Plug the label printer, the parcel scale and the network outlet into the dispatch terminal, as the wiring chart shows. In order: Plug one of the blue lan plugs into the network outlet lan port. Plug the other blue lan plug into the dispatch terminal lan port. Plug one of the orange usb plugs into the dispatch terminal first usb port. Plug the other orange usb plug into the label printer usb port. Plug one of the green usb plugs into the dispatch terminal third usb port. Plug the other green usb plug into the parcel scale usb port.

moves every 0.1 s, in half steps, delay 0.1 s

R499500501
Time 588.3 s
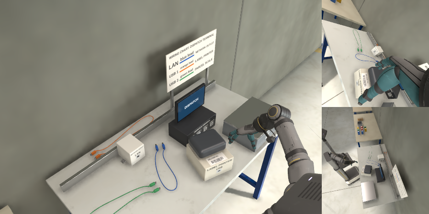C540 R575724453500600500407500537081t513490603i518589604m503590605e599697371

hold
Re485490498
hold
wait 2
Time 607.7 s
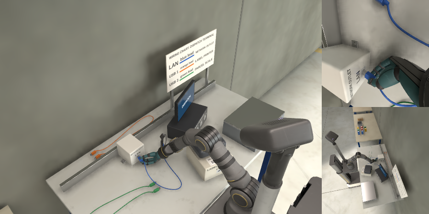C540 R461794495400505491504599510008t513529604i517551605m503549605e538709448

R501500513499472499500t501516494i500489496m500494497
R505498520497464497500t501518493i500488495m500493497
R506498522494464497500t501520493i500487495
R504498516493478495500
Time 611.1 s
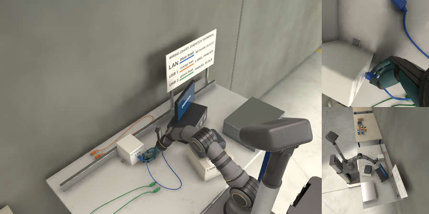C540 R461794498405512471512599501007t510533603i519553606m504553607e535716453

R501496499t503518492
Rt502518492i500484494
hold
R501498499t502517493
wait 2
Rt501518492m501490495
Rt500515494i499487495m501491496
Rt500506498i500494499m500496499
R501496499t500499500i500501500m499500500
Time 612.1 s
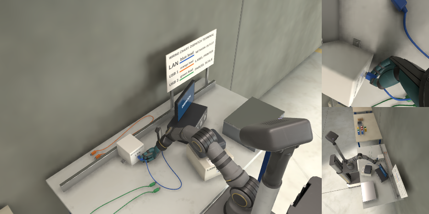C540 R461794498405512471512599501008t508532603i517553606m504553607e535716453

R500496500503500497500i500501500m499501500
R499498501506500495500t500498500i500501500m500501500
R496500501506500492500t500498500i500501500m500502500
R494502503508500490500t500496500i500503499m500504499
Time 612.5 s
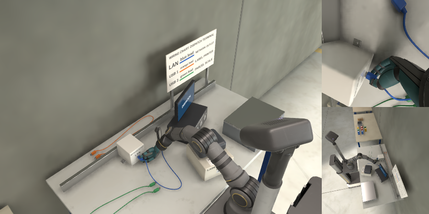C540 R461794498405514471514599503013t508530604i518556606m504555607e535716452

Rt500496500i500504499
hold
R500500503t502497500i500499500m500499499
Rt503497501i500497500m500498499
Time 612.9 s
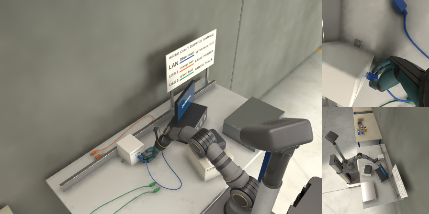C540 R460794498406518472517598505020t508526604i518559605m504558606e534716452

Rt504497501m500497499
Ri500498500
Rt502501500m500498500
R500500500t501505500i500495500m500495500
R500502500i500495500m500495500
